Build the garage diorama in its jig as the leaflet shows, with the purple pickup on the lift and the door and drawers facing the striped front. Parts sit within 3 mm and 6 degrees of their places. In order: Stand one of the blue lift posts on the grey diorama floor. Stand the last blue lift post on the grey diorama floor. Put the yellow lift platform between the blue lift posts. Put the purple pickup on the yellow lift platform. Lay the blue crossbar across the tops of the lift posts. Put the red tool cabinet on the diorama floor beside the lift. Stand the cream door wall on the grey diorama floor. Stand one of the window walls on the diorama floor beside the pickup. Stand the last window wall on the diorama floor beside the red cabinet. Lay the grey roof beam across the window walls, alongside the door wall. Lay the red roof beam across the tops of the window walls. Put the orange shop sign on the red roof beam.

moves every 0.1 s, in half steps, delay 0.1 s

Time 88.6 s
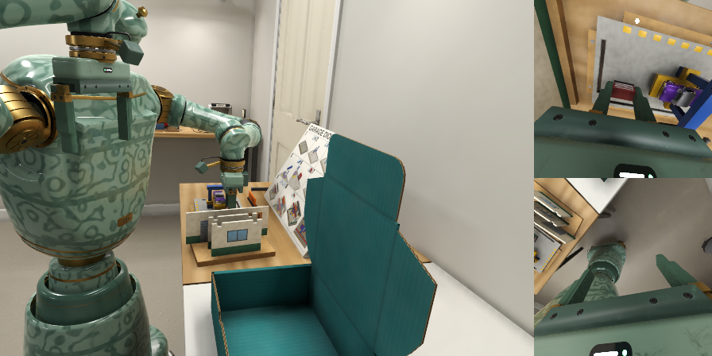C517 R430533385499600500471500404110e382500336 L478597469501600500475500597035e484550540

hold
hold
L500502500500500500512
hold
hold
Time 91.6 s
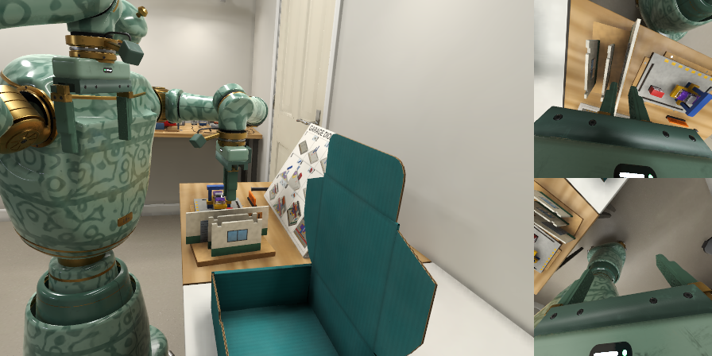C517 R430533385499600500471500404110e382500336 L480576440500600500463500593021e487531511

L497550499
L500536500
L500526500
L498516501
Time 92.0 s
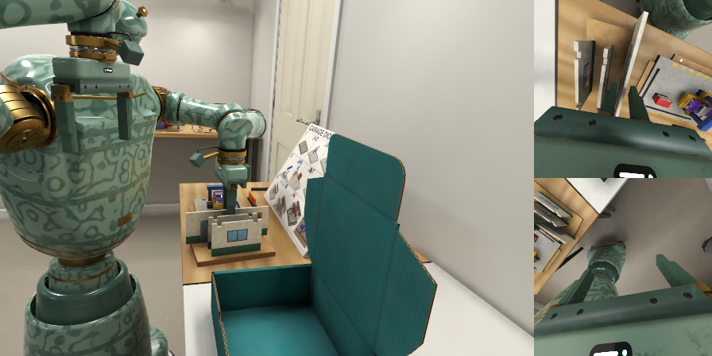C517 R430533385499600500471500404110e382500336 L480585440500600501463499593021e487539511

L498508501
hold
hold
L500498500500500500479
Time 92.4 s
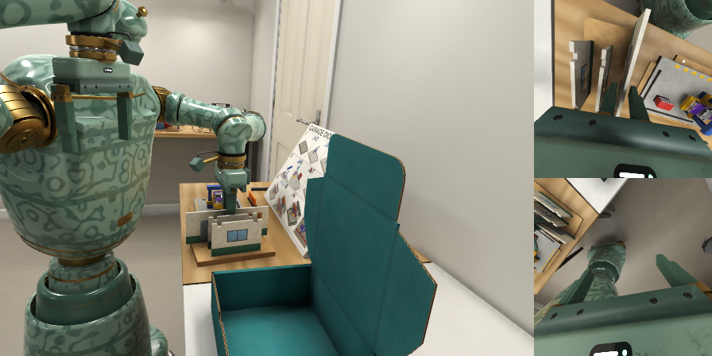C517 R430533385499600500471500404110e382500336 L480586440500600500463500593021e486540511

hold
hold
hold
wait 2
L498480501
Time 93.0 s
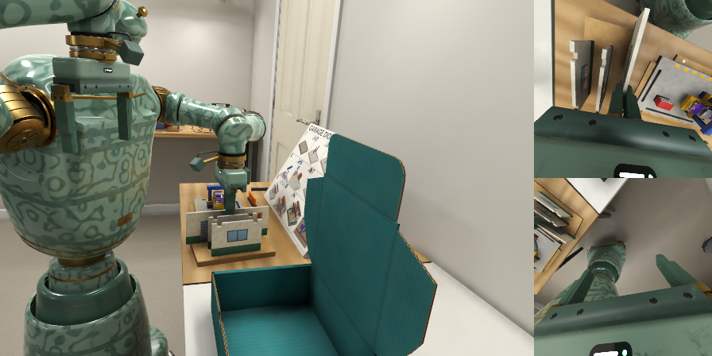C517 R430533385499600500471500404110e382500336 L480586440500600501463499593004e486540511

L498460501500502500500
L499432503500508500500
L500408504500516500500
L499396507500524500500
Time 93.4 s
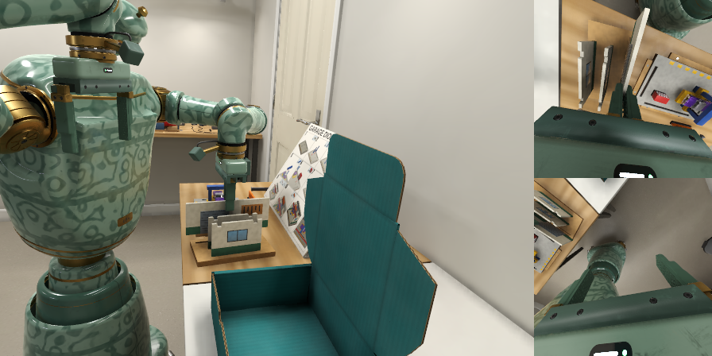C517 R430533385499600500471500404110e382500336 L480575441500600500467500594004e487529511

L497392512500528500500
L494400525500532500500e496440515
L493410537500536500500
L492428548501536502500
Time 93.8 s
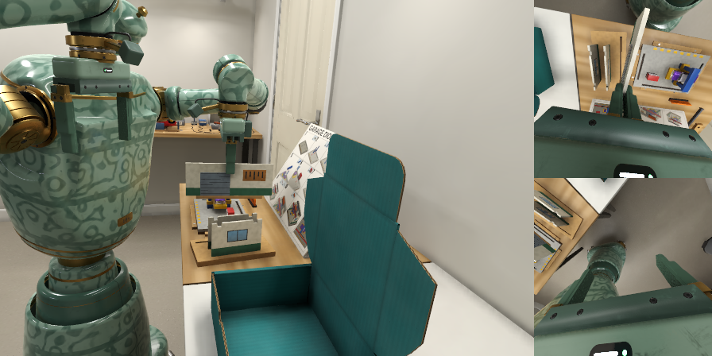C517 R430533385499600500471500404110e382500336 L479553444500600499489501599004e487515515

L491446555501538502500
L493458559502538499500e494466552
L495462558502538499500e490460556
L499468558501538502500e488466562
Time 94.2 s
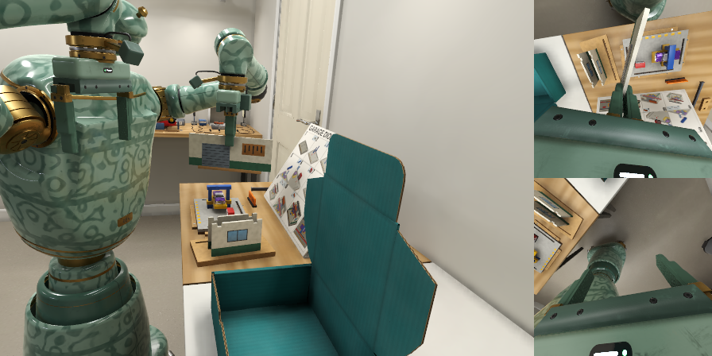C517 R430533385499600500471500404110e382500336 L478541456500600500518500598004e485507526

L504476558501538502500e486470558
L506482557501538502500e486478558
L508486558500538500500e481480562
L514496556500538500500e481484561
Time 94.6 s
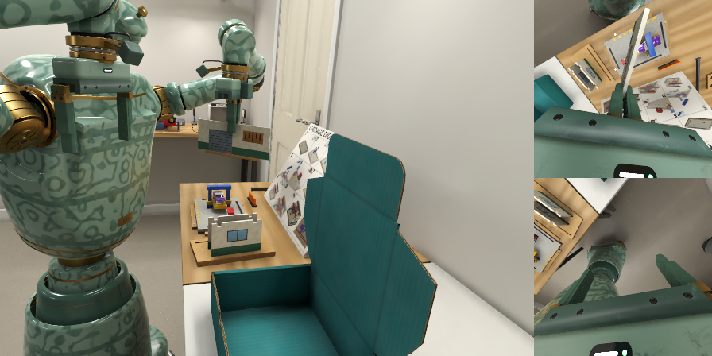C517 R430533385499600500471500404110e382500336 L478536467499600500542501591004e483503536

L515506553500538500500e484498554
L516522546500538500500e491516546
L514540538500538500500
L510556531500538500500
